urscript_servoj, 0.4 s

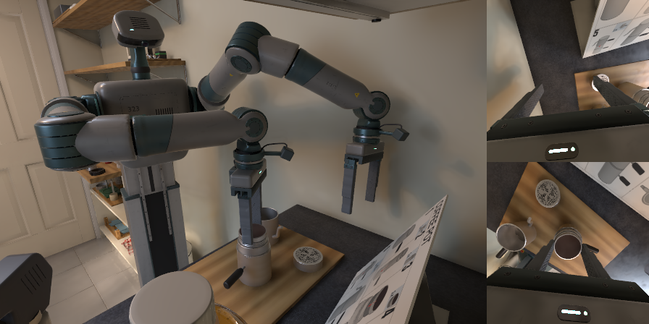R joints 90 4 -90 83 -90 90 -142, 607 86 143, 0 0 -100, 64 -77 0, 67. L joints 115 -11 132 84 64 64 133, 682 385 156, 5 -12 -99, 19 -97 12, 128. Torso joints 791. Camera 1102 -225 509, -82 49 -31, 52 85 -5
servoj([1.5707, 0.0737, -1.5739, 1.4416, -1.5785, 1.5652, -2.4705]) # right
rq_move(121) # right
servoj([2.0083, -0.1870, 2.2968, 1.4581, 1.1211, 1.1213, 2.3252]) # left
rq_move(0) # left
set_torso([0.791])

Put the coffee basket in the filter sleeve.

servoj([1.5650, 0.0729, -1.5768, 1.4382, -1.5821, 1.5611, -2.4734]) # right
rq_move(93) # right
servoj([2.0074, -0.1865, 2.2967, 1.4563, 1.1206, 1.1220, 2.3263]) # left
